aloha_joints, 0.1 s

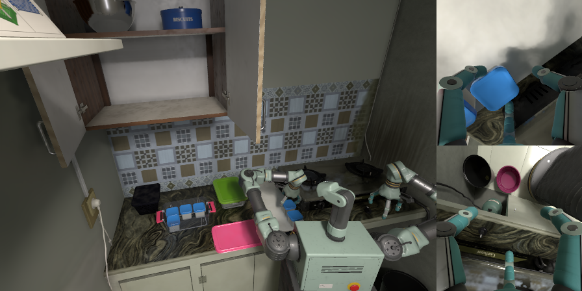R joints 138 76 -108 120 -120 141 81, 326 -401 1013, 0 0 -100, 0 100 0, 118, tips 0 -67 147, 58 34 146, -58 34 146. L joints 108 20 -96 110 -129 109 69, 497 57 936, 33 9 -94, 91 24 34, 88, tips 0 53 147, 45 -26 147, -45 -26 147. Torso joints 244. Base. Camera -636 398 1864, 90 6 -43, 4 -100 -4
[1.888, 0.348, -1.673, 1.915, -2.243, 1.904, 1.209, 0.62, 0.000, 0.053, 0.147, 0.045, -0.026, 0.147, -0.045, -0.026, 0.147, 2.416, 1.334, -1.887, 2.090, -2.098, 2.463, 1.415, 0.83, 0.000, -0.067, 0.147, 0.058, 0.034, 0.146, -0.058, 0.034, 0.146, 0.244, 0.000, 0.000, 0.000]

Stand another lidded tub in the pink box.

[1.886, 0.348, -1.674, 1.916, -2.245, 1.901, 1.210, 0.59, 0.000, 0.050, 0.147, 0.043, -0.025, 0.147, -0.043, -0.025, 0.147, 2.416, 1.334, -1.887, 2.090, -2.098, 2.463, 1.415, 0.83, 0.000, -0.068, 0.146, 0.058, 0.033, 0.146, -0.058, 0.033, 0.146, 0.244, 0.000, 0.000, 0.000]
